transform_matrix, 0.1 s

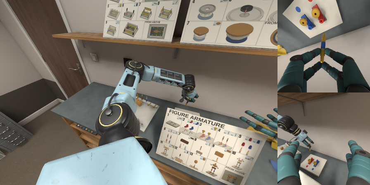R 643 164 337, 21 97 -8, 98 -21 0, 112, tips 19 -66 131, 19 66 131, -19 66 131, -19 -66 131. L 590 458 199, 54 18 -82, -35 93 -3, 4, tips 19 8 130, 19 -13 130, -19 -10 128, -19 0 128. Base. Head 72 38. Camera 81 85 654, 23 75 -62, 95 -30 0
right matrix: 0.022 0.978 0.208 0.643 0.079 -0.209 0.975 0.164 0.997 -0.005 -0.081 0.337; gripper: 0.112; thumb: 0.019 -0.066 0.131; index: 0.019 0.066 0.131; middle: -0.019 0.066 0.131; ring: -0.019 -0.066 0.131
left matrix: -0.762 -0.354 0.542 0.590 -0.305 0.935 0.181 0.458 -0.571 -0.027 -0.820 0.199; gripper: 0.004; thumb: 0.019 0.008 0.130; index: 0.019 -0.013 0.130; middle: -0.019 -0.010 0.128; ring: -0.019 0.000 0.128
base: 0.000 0.000 0.000
head: 1.264 0.668

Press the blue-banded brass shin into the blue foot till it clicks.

right matrix: 0.021 0.978 0.207 0.643 0.079 -0.208 0.975 0.164 0.997 -0.004 -0.081 0.337
left matrix: -0.762 -0.219 0.609 0.628 -0.177 0.976 0.129 0.419 -0.623 -0.009 -0.782 0.170; gripper: 0.000; thumb: 0.019 -0.013 0.118; index: 0.019 0.020 0.109; middle: -0.019 0.016 0.112; ring: -0.019 -0.024 0.110
